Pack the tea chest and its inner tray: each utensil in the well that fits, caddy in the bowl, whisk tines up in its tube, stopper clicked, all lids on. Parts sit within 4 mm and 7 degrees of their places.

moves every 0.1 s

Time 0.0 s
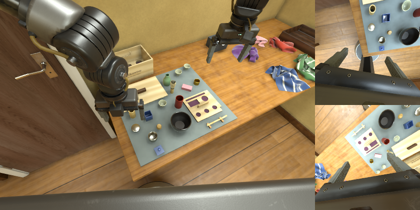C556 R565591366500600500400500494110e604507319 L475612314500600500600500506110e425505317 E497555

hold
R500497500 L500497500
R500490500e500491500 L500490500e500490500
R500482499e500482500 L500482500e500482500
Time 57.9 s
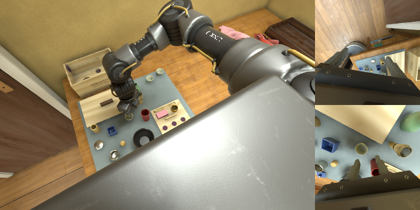C562 R472665330500600500539500592046e517570357 L378610267500600500504500600110e355519215 E470562

R483516496
R491516498
R497512500
R500508500
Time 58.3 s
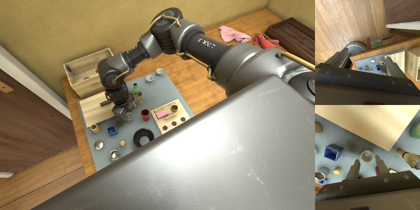C562 R465672328500600500539500592046e512574353 L378610267500600500504500600110e356519215 E470562

R501504500
hold
R500500500
hold
hold
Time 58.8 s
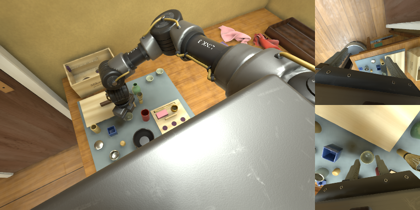C562 R465673328500600500539500592046e512575353 L378610267500600500504500600110e355519215 E470562

R500500500500500500512
hold
hold
hold
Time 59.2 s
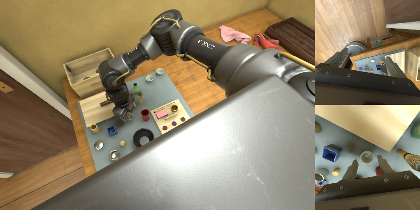C562 R465673328500600500539500592058e512575353 L378610267500600500504500600110e355519215 E470562

R500504500
R500512500
R500516499
R500515499
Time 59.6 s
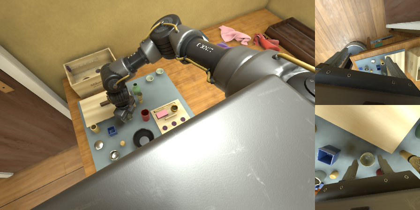C562 R465678328500600500539500592058e512578352 L378610267500600500504500600110e355519215 E470562

R499509500
R500504500
hold
hold
R501500500500501500460
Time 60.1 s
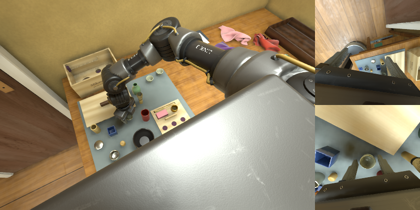C562 R465680328500600500539500592058e512579351 L378610267500600500504500600110e355519215 E470562

R501500500500501500460
R500500500500500500460
R500500500500500500460
R500500500500500500490
R500500500500500500490
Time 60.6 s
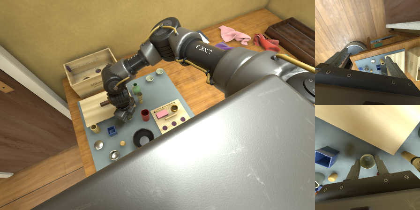C562 R465680328500600500540500592043e512579351 L378610267500600500504500600110e355519215 E470562

R500494500500500500490
R501485500
R506472500
R515460498
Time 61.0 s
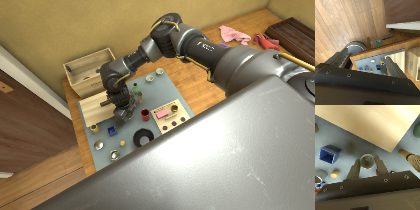C562 R466674328500600500540500592043e513576353 L378610267500600500504500600110e355519215 E470562

R526456496e519468518
R535459495e520464517
R544469494e524467516
R552481493e531478515
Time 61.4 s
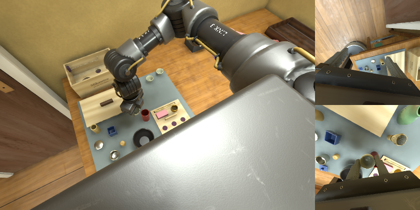C562 R479657326499600500540500592043e522562360 L378610267500600500504500600110e355519215 E470562

R557493492
R558503491
R558511491
R556517492
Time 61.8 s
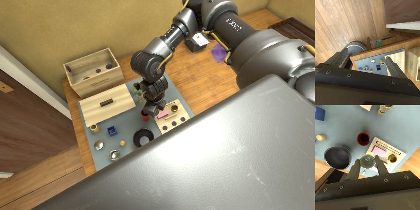C562 R499657323499600500540500592043e538563365 L378610267500600500504500600110e355519215 E470562

R551520493
R544521493
R535521494
R523521497
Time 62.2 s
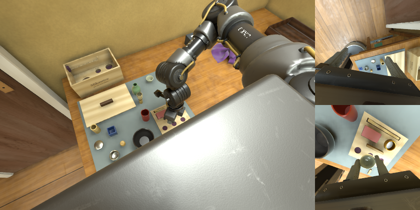C562 R521666320500600500540500592043e554572365 L378610267500600500504500600110e355519215 E470562

R513520499
R505517499
R501513500
R499509500
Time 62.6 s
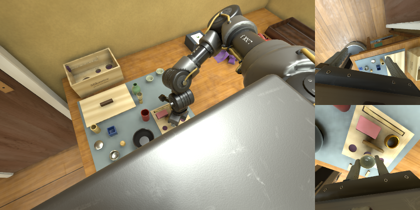C562 R525673320500600500540500592043e560578364 L378610267500600500504500600110e355519215 E470562

R499506500
R500504499
hold
hold
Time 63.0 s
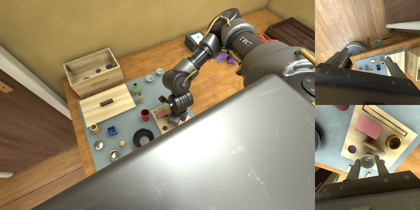C562 R524675320500600500540500592043e560579363 L378610267500600500504500600110e355519215 E470562

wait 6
R500501500
R501503500
R501504500
R501505500
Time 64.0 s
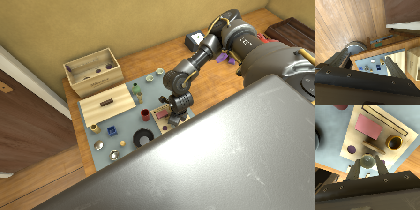C562 R525677320500600500540500592043e561580363 L378610267500600500504500600110e355519215 E470562

R501506500
R501506500
R500504500
R500502500
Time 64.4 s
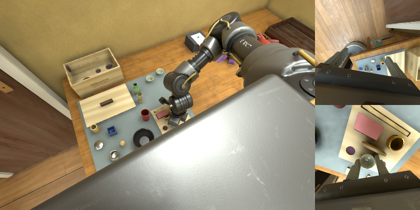C562 R525679320500600500540500592043e561582362 L378610267500600500504500600110e355519215 E470562

hold
hold
R500500500500500500511
hold
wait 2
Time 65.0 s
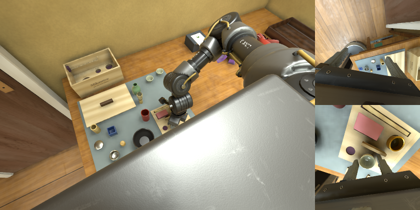C562 R525679320500600500540500592054e561582362 L378610267500600500504500600110e355519215 E470562

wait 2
R500496499
R500488499
R499483505
R497483513
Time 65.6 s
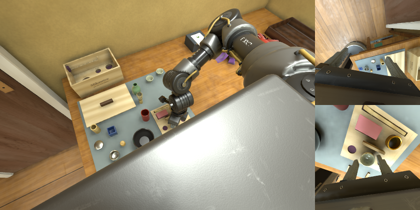C562 R525675320500600500540500592054e561579363 L378610267500600500504500600110e355519215 E470562

R495487526
R492492539
R490495549
R489496552
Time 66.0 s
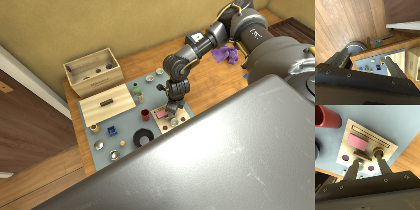C562 R521671335500600500540500592054e566572365 L378610267500600500504500600110e355519215 E470562

R488497553
R488498552
R488498554e495488503
R488498554
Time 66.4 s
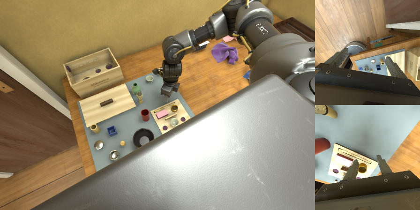C562 R516670357500600499540501592054e567567366 L378610267500600500504500600110e355519215 E470562

R488498553
R489498553
R489498553
R488498552
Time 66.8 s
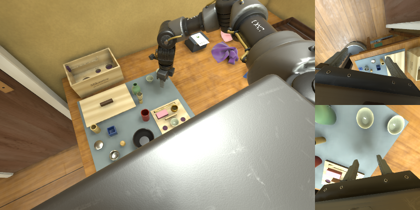C562 R511669379500600499540501592054e560565367 L378610267500600500504500600110e355519215 E470562

R489498549
R490499545
R492500538
R493500531
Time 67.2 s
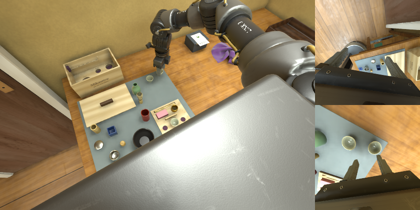C562 R507669398500600499540501592054e548566366 L378610267500600500504500600110e355519215 E470562

R495503523
R497509514501499500500
R499512506
R501510502
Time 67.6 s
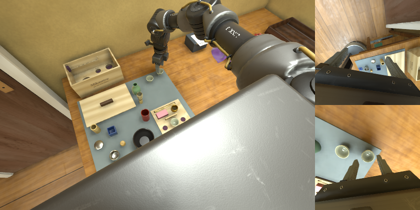C562 R505671405500600499539501592054e539570364 L378610267500600500504500600110e355519215 E470562

R500506501
R500503500
hold
hold
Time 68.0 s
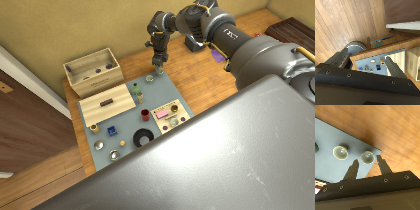C562 R505673405500600500539500592054e539571364 L378610267500600500504500600110e355519215 E470562

hold
R501508500500500500504
R501515500
R500517500
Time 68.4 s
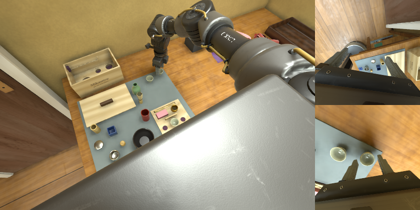C562 R506677405500600500539500592058e537573363 L378610267500600500504500600110e355519215 E470562

R499512500
R500506500
hold
hold
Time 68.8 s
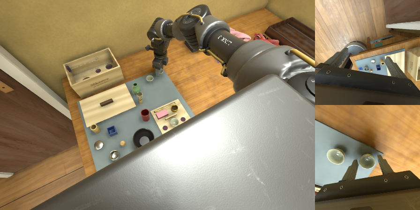C562 R506680405500600500539500592058e535576362 L378610267500600500504500600110e355519215 E470562

R500500500500500500460
R500500500500500500460
R500500500500500500460
hold
hold
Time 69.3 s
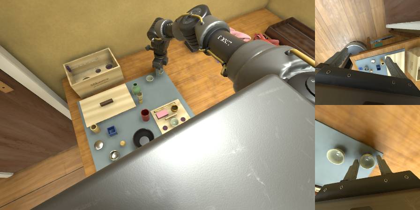C562 R506680405500600500539500592045e535576362 L378610267500600500504500600110e355519215 E470562

R500500499500500500460
R500499499500500500490
R501494499500500500490
R502488496500500500490
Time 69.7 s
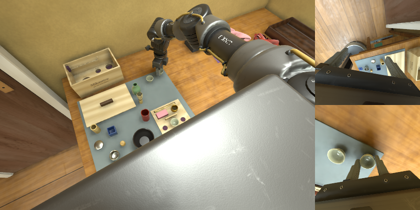C562 R505679405500600500539500592043e536575362 L378610267500600500504500600110e355519215 E470562

R507488484
R512491470500499500500
R517493457500498500500
R519492450499497500500e546486504
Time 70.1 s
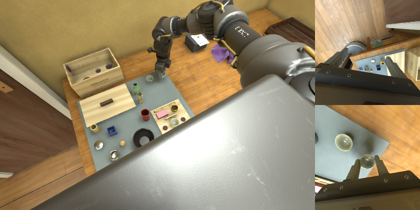C562 R509675396500600501538499592043e552569366 L378610267500600500504500600110e355519215 E470562

R521492446499496500500e542488502
R521493445499496500500
R521493444499496500500
R520492445499495500500
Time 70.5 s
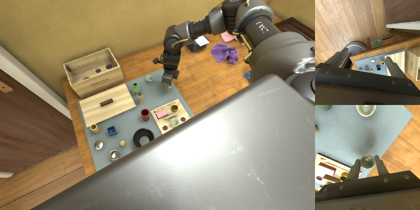C562 R518672374500600501533499594043e568566366 L378610267500600500504500600110e355519215 E470562

R521493445499495500500
R521495445499496500500
R521496445499496500500e514503496
R520497447499496500500e509503497
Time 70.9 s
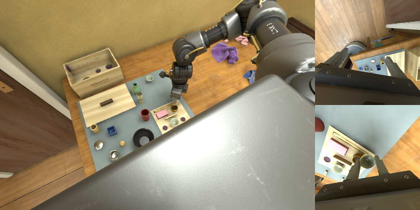C562 R527669349499600501526500597043e577566364 L378610267500600500504500600110e355519215 E470562

R519499451499497499500
R517501457499498499500
R514505465
R510508473
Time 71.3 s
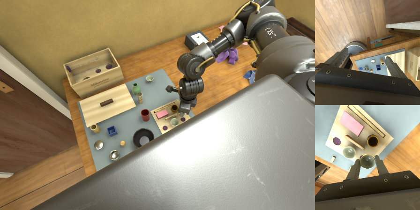C562 R535670331500600500523500597043e578571363 L378610267500600500504500600110e355519215 E470562

R506510483
R503511492
R501510497
R500508500
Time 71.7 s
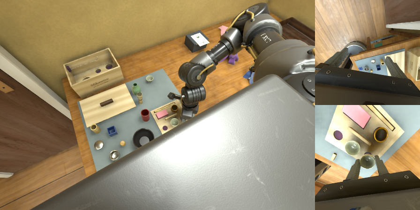C562 R537673326500600500523500597043e578575362 L378610267500600500504500600110e355519215 E470562

R500505500
R500503500
hold
R500501500
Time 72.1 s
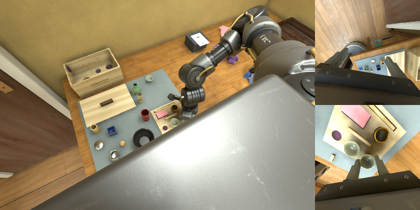C562 R536675326500600500523500597043e578576362 L378610267500600500504500600110e355519215 E470562

hold
hold
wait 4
R501502500
R501504500
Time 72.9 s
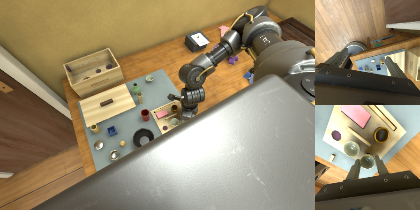C562 R536676326500600500523500597043e578577362 L378610267500600500504500600110e355519215 E470562

R501505500
R501505500
R500506500
R500505500
